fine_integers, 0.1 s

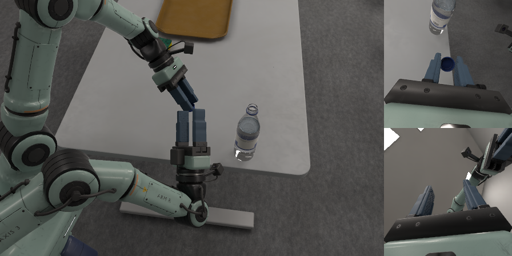R 282 341 282, -24 76 60, -64 34 -69, 62. L 239 470 175, 64 -23 -73, -9 -97 22, 30. Camera 447 -191 929, -18 60 -78, 96 30 0
28206,34089,28180,-9456,1027,7717,6207,23863,47034,17550,27198,-172,10063,3030

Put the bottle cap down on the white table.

28210,34096,28183,-9453,1012,7723,6207,23580,47656,13748,29092,1410,9185,2536
